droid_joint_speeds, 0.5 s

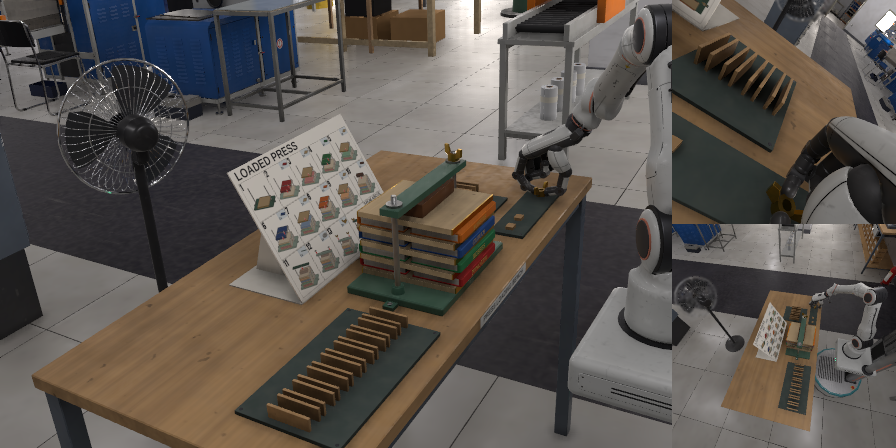R joints 59 19 108 36 48 -102, 455 -422 13, 0 0 -100, 100 -7 0, 8, tips 25 44 154, 25 83 156, 9 64 89, -14 61 80, -31 59 72. Torso joints 425. Base. Camera -132 1271 762, 54 -74 -41, -83 -56 -8

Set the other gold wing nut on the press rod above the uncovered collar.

[-0.16, -0.53, 0.31, -0.21, 0.07, 0.35, 1.00, 0.000, 0.000, 0.000, 0.000, 0.000, 0.000, 0.000, 0.000, 0.000, 0.000, 0.000, 0.000, 0.000, 0.000, 0.000, 0.000, 0.000, 0.000, 0.000]
